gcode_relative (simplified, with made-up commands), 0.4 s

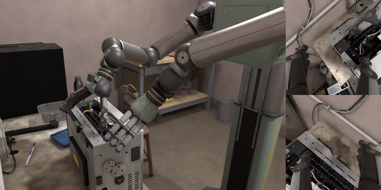R 763 -114 1055, 62 22 -75, 59 -76 27, 126, tips 0 -73 146, 23 74 147, 0 74 147, -23 74 147. L 702 33 1034, 60 -27 -75, -66 -69 -28, 126, tips 0 80 142, 23 -74 147, 0 -74 147, -23 -74 147. Camera 992 585 1403, -52 -78 -35, -83 55 1

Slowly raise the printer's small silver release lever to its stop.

T1 G91 G1 X-7.0 Y-2.1 Z11.0 A0.2 B0.5 C-1.0 S113.3
T1 M100 (thumb) 0.0 -3.9 -0.9
T1 M100 (index) 0.0 -9.0 3.0
T1 M100 (middle) 0.0 -9.0 3.0
T1 M100 (ring) 0.0 -9.0 3.0
T2 G91 G1 X1.2 Y0.0 Z13.9
T2 M100 (thumb) 0.0 -3.3 2.1
